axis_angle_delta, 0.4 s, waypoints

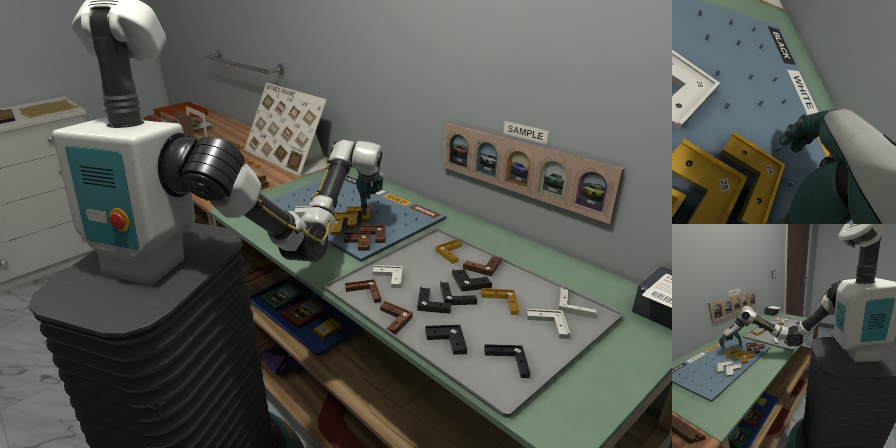R 615 -274 61, 2 3 -100, 96 29 2, 84, tips 15 -3 124, 23 95 125, 7 96 125, -10 39 64, -22 39 57. Base. Camera -708 -773 754, 80 36 -47, 38 -92 -6

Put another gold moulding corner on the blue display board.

position: -0.2 -0.6 0.0; rotation: 0.09 0.17 0.98 0.8; thumb: 0.0 0.0 0.0; index: 0.0 0.1 0.0; middle: 0.0 0.1 0.0; ring: 0.0 0.0 0.2; little: 0.1 0.0 0.2
base: 0.0 0.0 0.0
